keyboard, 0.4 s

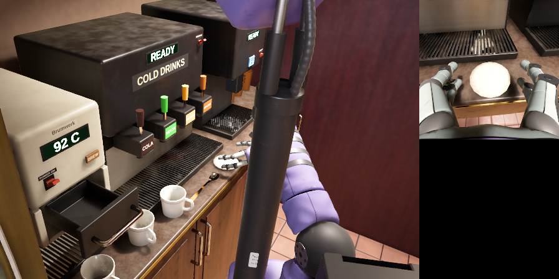R 128 753 1151, -74 44 51, 57 0 82, 111, tips 18 -64 146, 18 64 147, -18 64 147, -18 -64 147. Camera 1628, 3 51 86, 100 -5 0

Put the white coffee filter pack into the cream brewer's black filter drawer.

> a11 f24 w7 q1
